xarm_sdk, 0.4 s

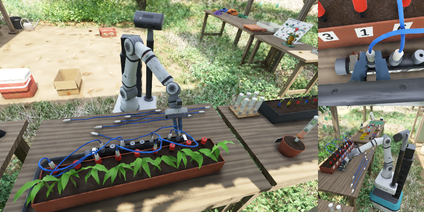R 543 341 88, 70 17 -70, 24 -97 1, 12. Base. Camera 1111 208 726, -77 3 -64, -2 100 6
arm.set_servo_cartesian([543.1, 340.6, 87.6, 179.4, -45.9, 14.2])
arm.set_gripper_position(96)
base.move(0.0, 0.0, 0.0)

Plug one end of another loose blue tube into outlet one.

arm.set_servo_cartesian([545.8, 340.9, 62.0, 179.6, -43.6, 14.0])
arm.set_gripper_position(0)
